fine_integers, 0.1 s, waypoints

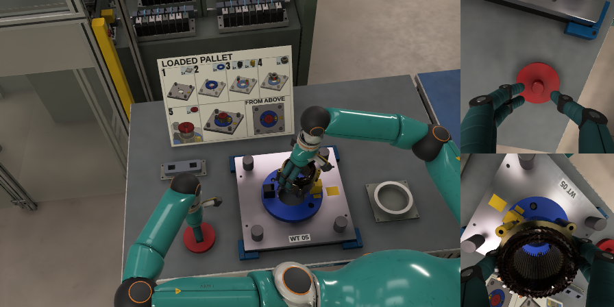R 436 149 151, -2 11 -99, -65 76 10, 92, tips 0 -56 146, 12 54 147, -12 54 147. L 344 450 68, -1 0 -100, -98 -18 1, 40, tips 0 29 145, 12 -28 146, -12 -28 147. Base. Camera -207 332 1233, 56 0 -83, -9 -99 -6
43635,14949,15054,-10772,29268,1789,9210,0,-5555,14568,1151,5354,14675,-1151,5374,14670,34373,45022,6782,24089,-20137,-95,4004,0,2933,14549,1152,-2785,14630,-1151,-2777,14655,0,0,0

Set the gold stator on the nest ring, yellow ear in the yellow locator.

43645,16056,15764,-11813,28787,1771,7707,0,-2383,14288,1152,2785,14553,-1152,2709,14537,34308,44917,6817,24090,-20139,-93,4051,0,2952,14499,1152,-2820,14638,-1151,-2812,14662,-8,-30,5
